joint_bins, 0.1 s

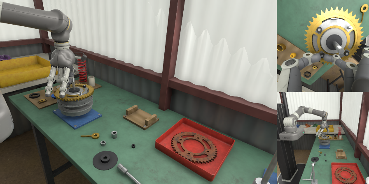R joints -96 72 -90 125 46 96 79, 424 222 881, 0 0 -100, -71 -70 0, 7, tips 0 -18 158, 30 122 159, 0 12 160, -30 122 159. Torso joints 711. Base. Camera 140 -581 1243, 61 66 -44, 75 -66 5

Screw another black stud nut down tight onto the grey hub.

130 139 123 127 126 144 160 0 128 129 128 128 128 128 128 127 127 128 128 128 128 128 128 128
